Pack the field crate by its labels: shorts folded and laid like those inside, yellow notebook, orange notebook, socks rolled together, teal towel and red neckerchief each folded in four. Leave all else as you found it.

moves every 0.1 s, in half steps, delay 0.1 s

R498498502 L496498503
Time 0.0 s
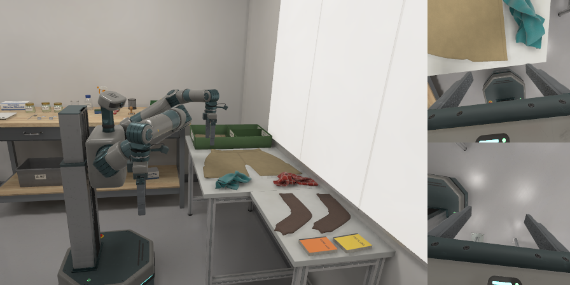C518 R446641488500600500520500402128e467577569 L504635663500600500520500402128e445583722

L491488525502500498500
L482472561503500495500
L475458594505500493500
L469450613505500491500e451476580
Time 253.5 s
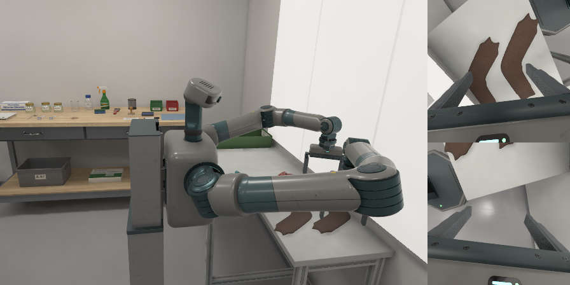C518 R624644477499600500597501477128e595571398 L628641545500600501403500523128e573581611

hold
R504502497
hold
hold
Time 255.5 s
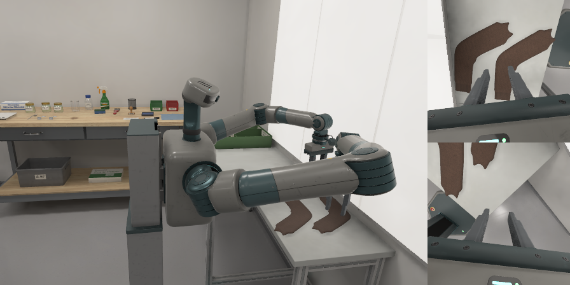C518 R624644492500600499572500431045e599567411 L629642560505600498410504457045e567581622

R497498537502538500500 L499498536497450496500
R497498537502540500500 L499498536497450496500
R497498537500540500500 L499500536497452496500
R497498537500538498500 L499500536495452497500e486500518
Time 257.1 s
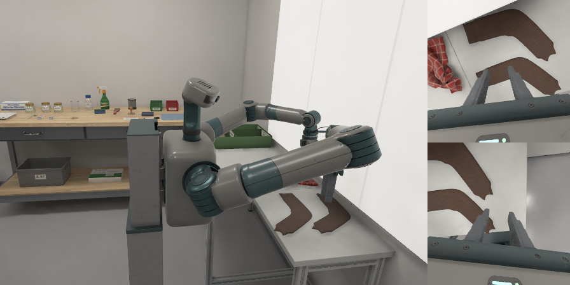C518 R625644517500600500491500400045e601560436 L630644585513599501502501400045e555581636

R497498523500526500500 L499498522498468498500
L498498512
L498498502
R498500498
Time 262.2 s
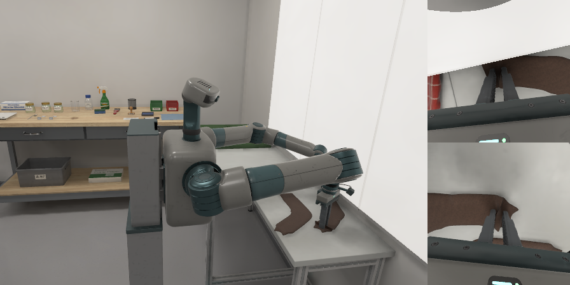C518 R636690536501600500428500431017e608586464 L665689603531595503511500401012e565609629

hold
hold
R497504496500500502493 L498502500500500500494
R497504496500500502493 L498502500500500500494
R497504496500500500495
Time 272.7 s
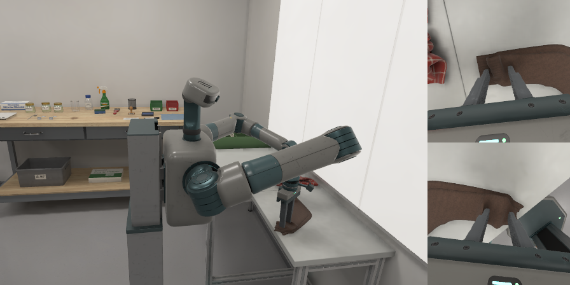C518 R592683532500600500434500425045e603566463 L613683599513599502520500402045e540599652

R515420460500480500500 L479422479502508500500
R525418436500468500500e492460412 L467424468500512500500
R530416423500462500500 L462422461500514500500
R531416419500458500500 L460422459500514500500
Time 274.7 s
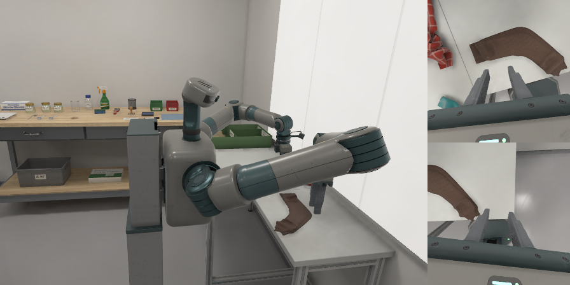C518 R609647499500600500504500400045e596557417 L600651586514599500503500400045e537584652

R538484456500454498500
R538486456500454498500
R538486456500452500500
R538486456498452500500e496516470
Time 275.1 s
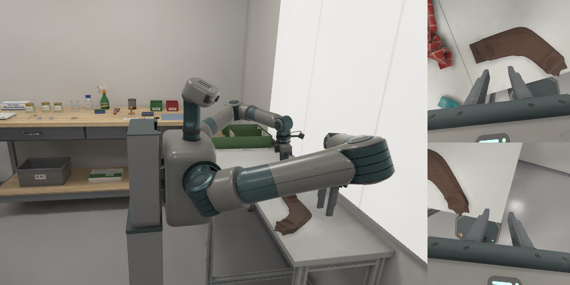C518 R616644492500600500530500405045e595561410 L600651586514599500503500400045e537584652

R538486454498454500500
R538484456500454498500
R538484456500454498500
R538484456500454498500
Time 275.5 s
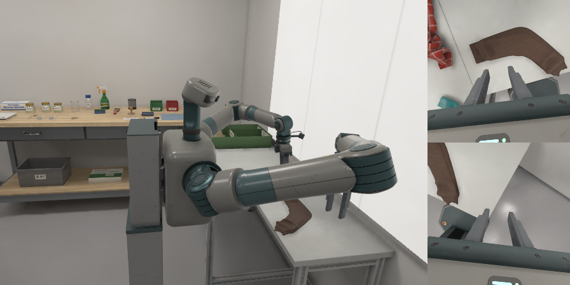C518 R622642484500600500554500416045e594564404 L600651586514599500503500400045e537584652

R538486456500454500500
R538486456500454500500
R537486460500452500500e496510484
R528488472498454498500e499508492
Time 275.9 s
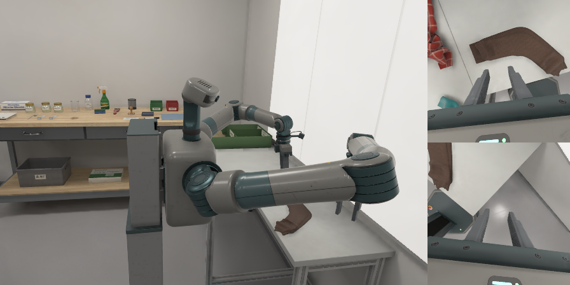C518 R630640476500600500577501436045e593567398 L600651586514599500503500400045e537584652

R518490485498454498500e502504502
R510494497498456498500
R506494501500456500500
R506496501500456500500
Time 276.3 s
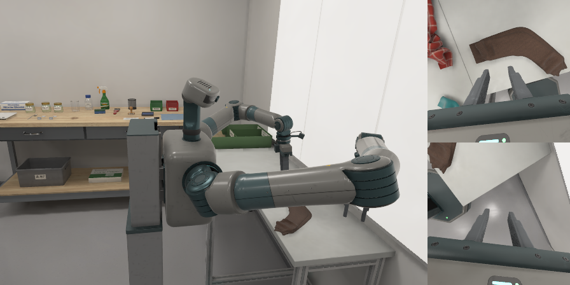C518 R633638474500600500591500459045e593568398 L600651586514599500503500400045e537584652

R506496501500456500500
R506496501500456500500
R506496501500456500500
R508494501500456500500
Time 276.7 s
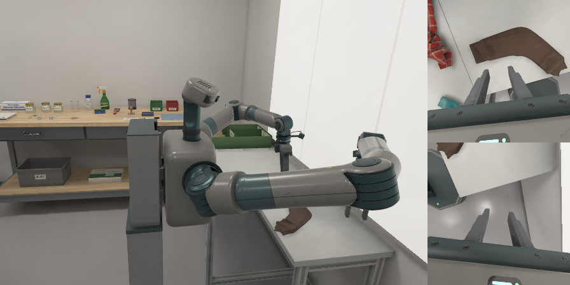C518 R634638474500600500598500480045e594570399 L600651586514599500503500400045e537584652

R508494501500456498500e505502509
R506496501500456498500
R506496501500456498500
R506496503500456500500
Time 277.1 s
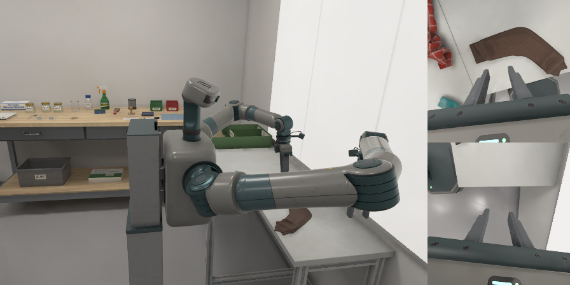C518 R636638474500600500600500506045e594570399 L600651586514599500503500400045e537584652

R506496501500456500500
R506496501500456500500
R506494501500454500500
R506494501500454500500
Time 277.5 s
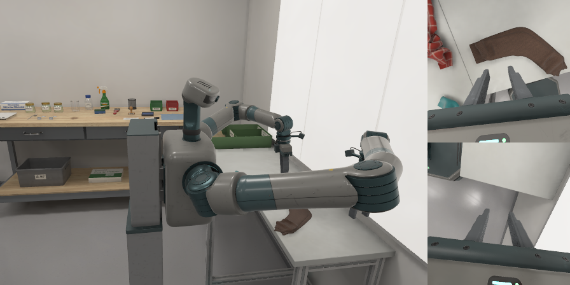C518 R637637474500600500594500534045e596572400 L600651586514599500503500400045e537584652

R506496501500456500500e505504509
R506496501500456500500
R506494501500458500500
R504494501500470500500
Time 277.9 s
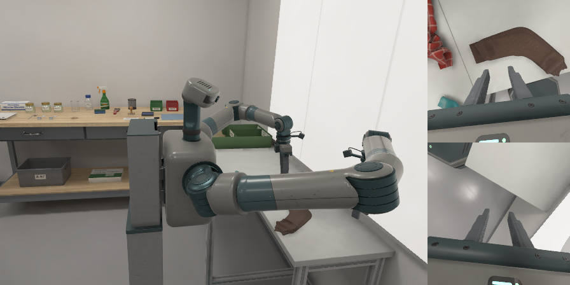C518 R639637475500600500584500555045e596573401 L600651586514599500503500400045e537584652

hold
hold
hold
hold
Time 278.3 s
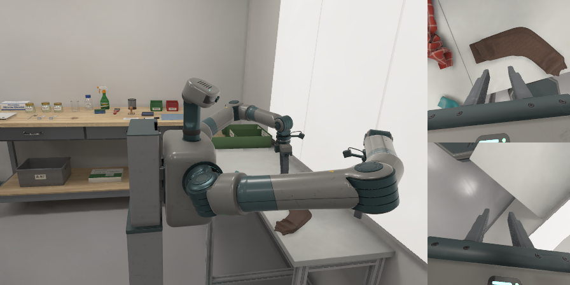C518 R639636475500600500576500565045e597573402 L600651586514599500503500400045e537584652

hold
L495502493498498500500e504498497
L492508483492498501500e500498500
L487518467486496502500e502504500
L481524452478496505500e502514502
L475532437471492508500e501518504
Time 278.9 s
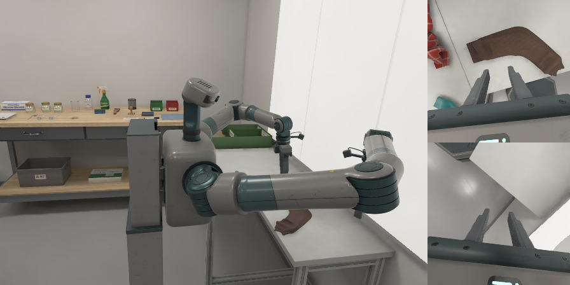C518 R639636475500600500576500565045e597573401 L599653584513599497504497400045e536584652

L469536424463490509500e499520504
L461536411457486512500e497526506
L456532399452482515500e493526509
L452528390446478520500e495532509
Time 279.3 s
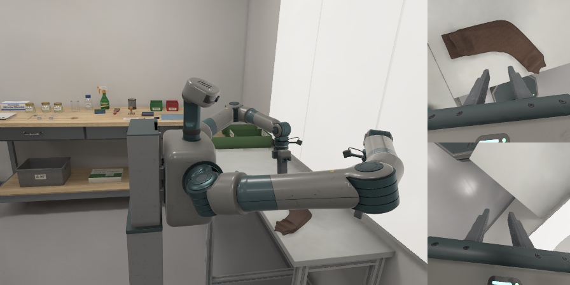C518 R639636475500600500576500565045e597573401 L594659572508597479510479403045e536587653

L451520384443472522500e493532509
L453512381439466525500e490536512
L455502381437460529500e488540514
L462490386436456533500e488542514
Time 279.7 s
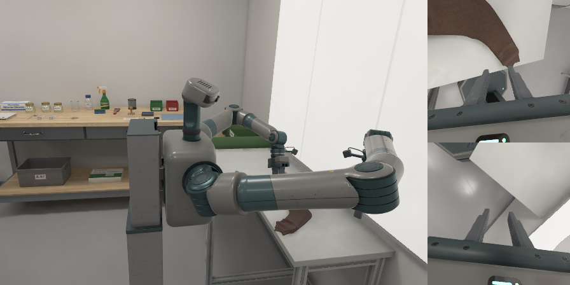C518 R639636475500600500576500565045e597573401 L587663554502587451528453416045e535591654

L471480395435452537500e486542514
L483476409435446539500e484542512
L495474424437442543500e484546512
L508472440442438545500e484542512
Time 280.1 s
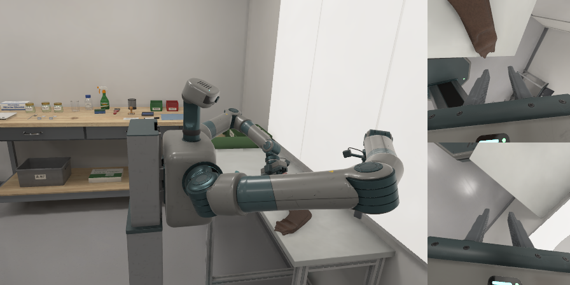C518 R639636475500600500576500565045e596574402 L581661535505562422562437453045e532599657

Re503492504 L518476457444438546500e483542510
R498500498 L527484476448436546500e483542510
L533494493454436545500e481542509
L538502509460438544500
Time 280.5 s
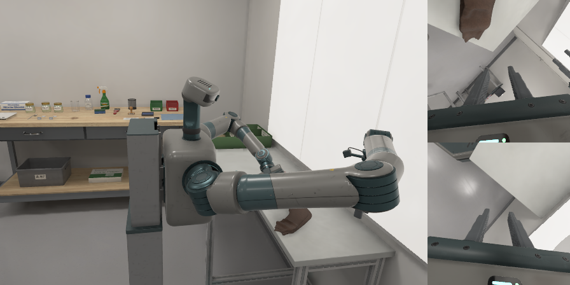C518 R639636475500600500576500565045e596572401 L583658528519541411584447493045e531603658

L537510519464440543500
L534520528469442539500
L531526534473446536500
L526530539478452533500
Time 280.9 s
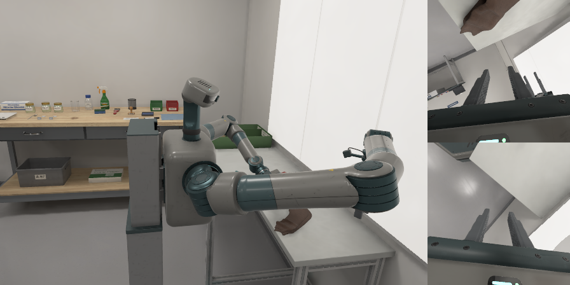C518 R639636475500600500576500565045e596572401 L590659530541530414590472533045e528608659

L519530538482460529500
L513530535487466524500
L510526529491472519500
L507518523494478513500
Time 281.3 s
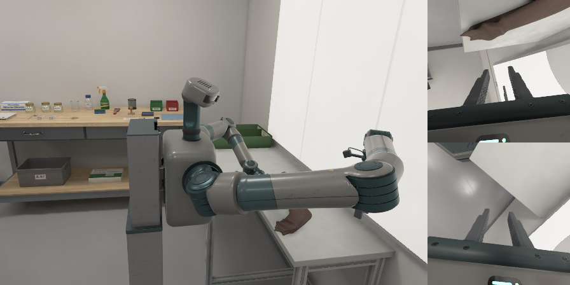C518 R639636475500600500576500565045e596572401 L594664536556529423582493557045e525612660

L504512514495486509500
hold
L498502502
hold
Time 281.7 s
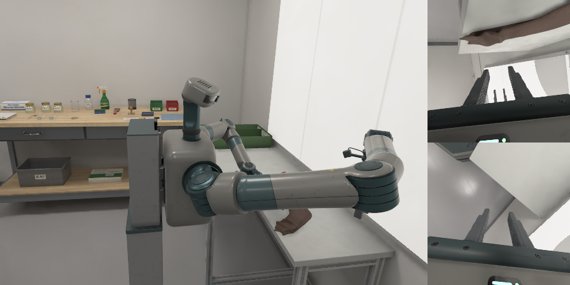C518 R639636475500600500576500565045e596572401 L595667539562531428576500565045e524613661

hold
hold
L505516491502500500540
L510536486502500500540
L515554480500500500530
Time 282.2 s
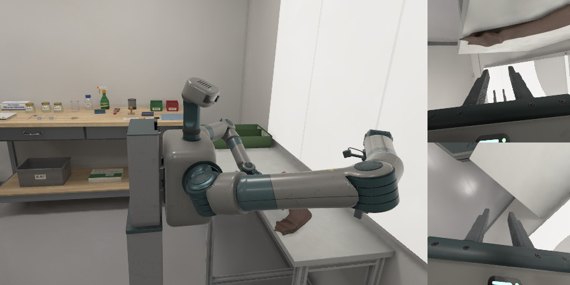C518 R639636475500600500576500565045e596572402 L595668539562531428576500565060e525614661

L517560477500500500500
L517560477
L515556480
L510544486
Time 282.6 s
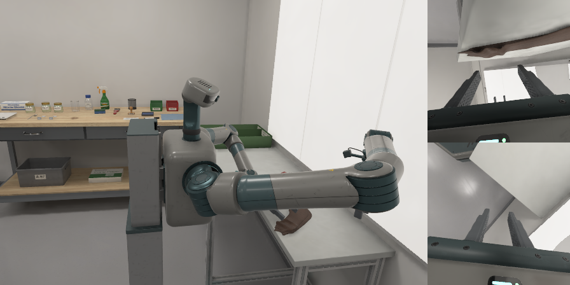C518 R639636475500600500576500565045e596572402 L598677536562531428576500565090e529622657

L505532493
L502524498
L500518498
L498516498
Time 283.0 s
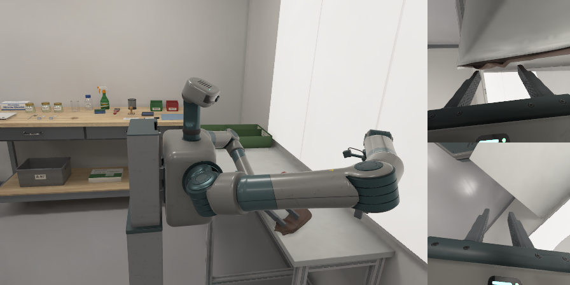C518 R639636475500600500576500565045e596572402 L600684534562531428576500565090e531628655

L498512500
L498510500
L498508500
L498506500
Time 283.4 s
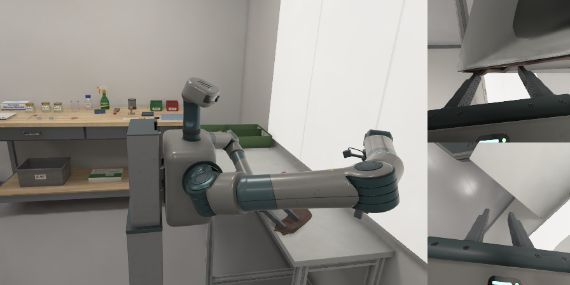C518 R639636475500600500576500565045e596572401 L600686534562531428576500565090e530630655

hold
hold
L498504500502500500490
L498504500502500500490
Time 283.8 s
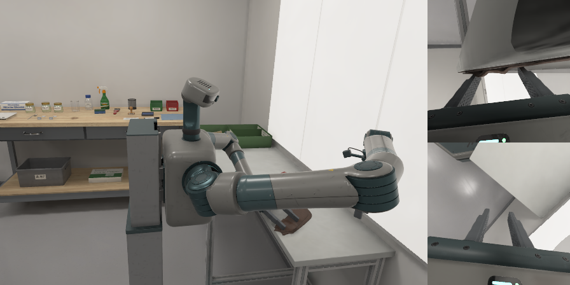C518 R639636475500600500576500565045e596572402 L600687534562530428576500565090e530631655

L498504500502500502492
hold
L498504500500500502497
hold
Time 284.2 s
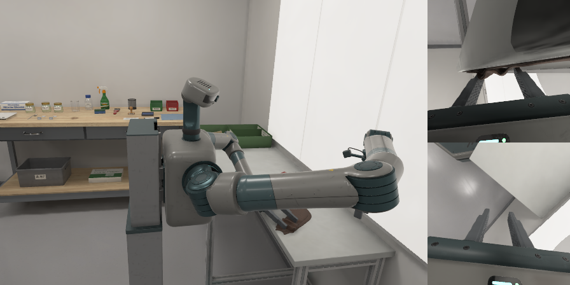C518 R639636475500600500576500565045e596573402 L600687534562531428576500565072e530631655

hold
L498504500502500500490
L498504500502500502490
L498504500502500502493
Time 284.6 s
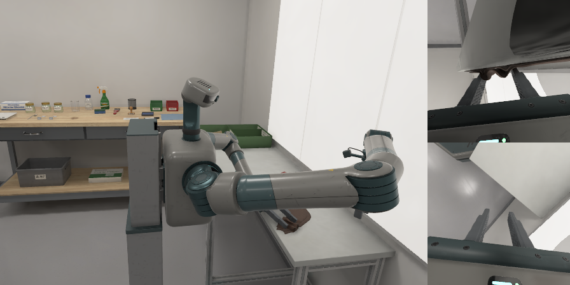C518 R639636475500600500576500565045e596573402 L600687534562530428576500565059e529631655

hold
hold
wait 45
L498504500502500500490
L498504500502500500490
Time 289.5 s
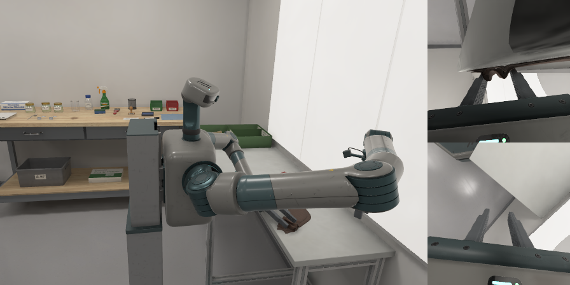C518 R639636475500600500576500565045e596573402 L600687534562530428576500565052e530631655

L498504500500500502490
hold
hold
hold
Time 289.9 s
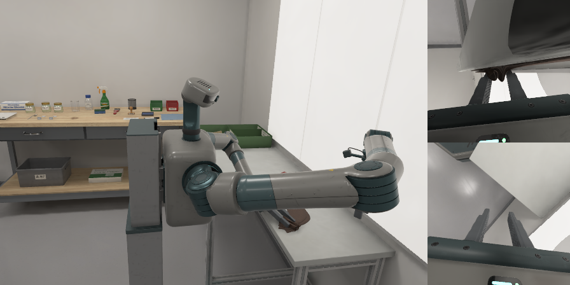C518 R639636475500600500576500565045e596573402 L600687534562530427576500565032e529631655

L498504500502500502490
L498504500502500502490
L498504500502500500491
hold
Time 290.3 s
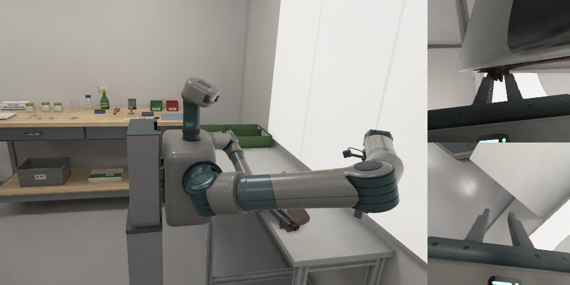C518 R639636475500600500576500565045e596572402 L600687534562530427576500565023e530631655

L498504500500498502493
L498504500500498502493
L498504500500500502495
L498504500502500502495
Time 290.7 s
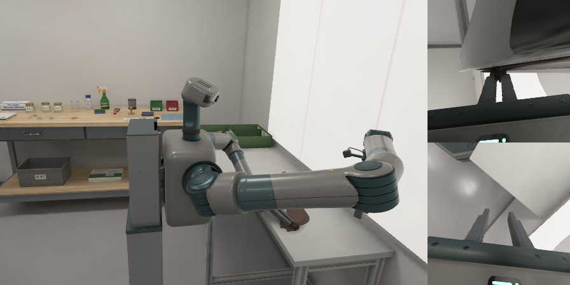C518 R639636475500600500576500565045e596573402 L600687534562530428576500565011e529631655

L498504500502500502495
hold
hold
hold
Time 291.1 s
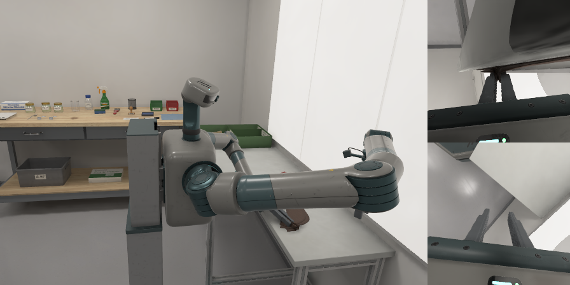C518 R639636475500600500576500565045e596572402 L600687534562530428576499565010e530631655

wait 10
L500492502
L500478502
L501466504
L501456504
L507446507
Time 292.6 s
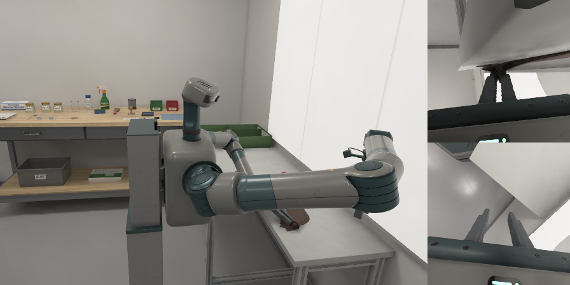C518 R640636475500600500576500565045e596573402 L600684534562531428576500565009e530628655

L514434510498502498500
L520426513
L522422515497504496500e497442508
L522420515e501434506
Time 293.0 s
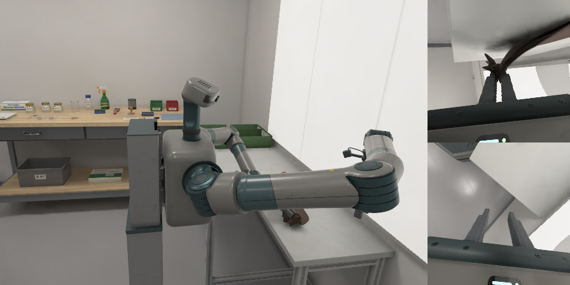C518 R639636475500600500576500565045e596572402 L602675536561531427576500565009e530620657

L522422515498502498500e501430506
L522422515498502498500e499434504
L520426515498502498500e495440505
Re503496504 L514446510498502498500e496456503
